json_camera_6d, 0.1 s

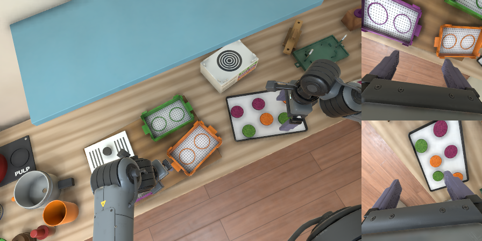R 327 -25 776, -2 37 93, 6 -93 37, 94. L -77 178 762, 9 24 97, 79 -61 7, 94. Base. Camera 959, -8 -34 -94
{"right": {"position": [0.327, -0.025, 0.776], "rotation": [-0.998, -0.062, -0.001, 0.057, -0.928, 0.368], "gripper": 0.094}, "left": {"position": [-0.077, 0.178, 0.762], "rotation": [-0.610, -0.753, 0.246, 0.787, -0.613, 0.074], "gripper": 0.094}, "base": [0.000, 0.000, 0.000]}

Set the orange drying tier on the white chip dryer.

{"right": {"position": [0.328, -0.019, 0.794], "rotation": [-0.998, -0.062, -0.001, 0.057, -0.928, 0.368], "gripper": 0.094}, "left": {"position": [-0.075, 0.184, 0.781], "rotation": [-0.610, -0.753, 0.245, 0.787, -0.613, 0.074], "gripper": 0.094}, "base": [0.000, 0.000, 0.000]}
